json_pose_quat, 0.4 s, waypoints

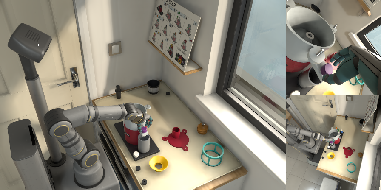R 374 53 185, 0 2 -100, 94 35 1, 36, tips 12 14 105, 18 64 105, 3 63 105. Base. Camera -56 -840 1177, 34 71 -62, 90 -43 0
{"arm": {"position": [0.374, 0.053, 0.185], "rotation": [0.005, -0.568, -0.823, -0.009], "gripper": 0.036, "thumb": [0.012, 0.014, 0.105], "index": [0.018, 0.064, 0.105], "middle": [0.003, 0.063, 0.105]}, "base": [0.000, 0.000, 0.000]}

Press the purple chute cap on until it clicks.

{"arm": {"position": [0.374, 0.053, 0.193], "gripper": 0.040, "thumb": [0.013, 0.015, 0.105], "index": [0.018, 0.065, 0.105], "middle": [0.003, 0.065, 0.105]}}
